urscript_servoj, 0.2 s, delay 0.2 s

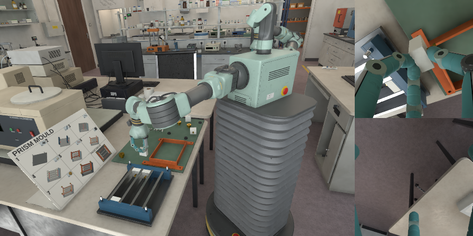R joints 107 66 -65 134 -114 147 154, 284 -299 373, 0 0 -100, 72 70 0, 142, tips 0 -82 147, 71 41 147, -71 41 147. L joints 96 108 -112 115 -126 89 -68, 237 567 101, 3 2 -100, 64 -77 1, 11, tips 0 28 146, 5 -3 145, -6 -3 145. Torso joints 352. Base. Camera -598 861 692, 76 -47 -44, -55 -84 -6
servoj([1.8617, 1.1525, -1.1293, 2.3473, -1.9887, 2.5647, 2.6820]) # right
rq_move(0) # right
set_thumb([0.000, -0.082, 0.147]) # right
set_index([0.071, 0.041, 0.147]) # right
set_middle([-0.071, 0.041, 0.147]) # right
servoj([1.6836, 1.8833, -1.9477, 2.0088, -2.2036, 1.5612, -1.1873]) # left
rq_move(235) # left
set_thumb([0.000, 0.028, 0.146]) # left
set_index([0.005, -0.003, 0.145]) # left
set_middle([-0.006, -0.003, 0.145]) # left
set_torso([0.352])
set_base([0.000, 0.000, 0.0000])

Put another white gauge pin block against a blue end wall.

servoj([1.8677, 1.1499, -1.1327, 2.3419, -1.9908, 2.5697, 2.6766]) # right
servoj([1.5924, 2.1572, -1.8229, 1.8644, -2.1232, 1.5335, -1.6072]) # left
rq_move(241) # left
set_thumb([0.000, 0.013, 0.140]) # left
set_index([-0.010, 0.005, 0.134]) # left
set_middle([0.009, 0.005, 0.134]) # left
set_torso([0.350])
set_base([0.000, 0.000, 0.0004])
